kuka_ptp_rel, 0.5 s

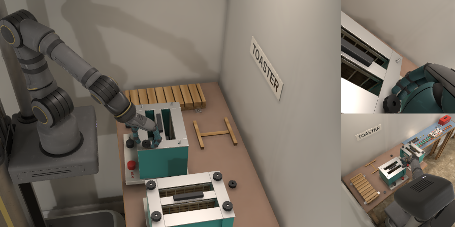R joints 44 -22 1 135 25 35 -39, 333 -180 171, -1 1 -100, 94 -35 -1, 33, tips 13 17 104, 18 62 105, 4 62 105. Torso joints 530. Base. Camera 256 -1022 1009, 13 75 -65, 99 -17 0

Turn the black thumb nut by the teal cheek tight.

PTP_REL {A1 -9.11, A2 24.29, A3 -15.53, A4 -23.83, A5 7.05, A6 41.08, A7 -61.71}
GRIP(32.9)
